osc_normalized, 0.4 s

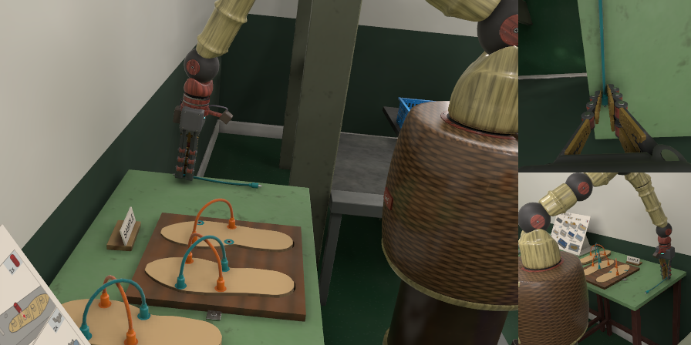R 662 -235 29, 10 -1 -99, 6 100 0, 12. Camera 537 1000 589, -5 -91 -41, -100 1 9

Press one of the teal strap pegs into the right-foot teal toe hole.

[-0.010, -0.017, 0.517, 0.008, 0.123, -0.038, 1.00]
